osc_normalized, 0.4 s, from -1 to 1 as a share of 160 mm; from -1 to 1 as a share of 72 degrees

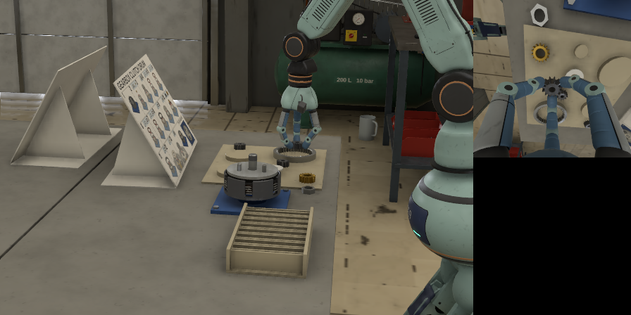R 324 -203 92, 1 -1 -100, 85 -53 1, 28, tips 0 -22 146, 19 11 146, -19 11 147. Base. Camera 548 1740 644, -3 -96 -29, -100 3 1

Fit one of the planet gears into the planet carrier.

[0.387, 0.494, 0.238, 0.004, -0.001, -0.046, 0.82, 0.000, 0.000, 0.000, 0.000, 0.000, 0.000, 0.000, 0.000, 0.000, 0.000, 0.000, 0.000]
